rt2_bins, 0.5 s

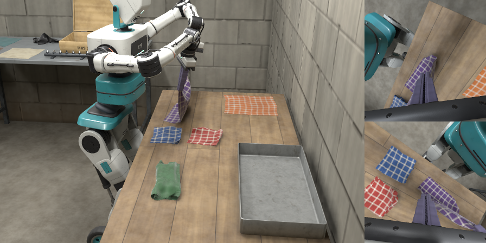R 369 -65 188, -21 8 -97, -55 81 18, 2. L 331 149 189, -17 -14 -98, 68 70 -22, 2. Base. Camera 914 -1910 876, -25 88 -41, 96 28 0

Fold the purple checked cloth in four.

0 157 133 100 126 131 128 245 156 133 100 127 132 128 255 128 128 128
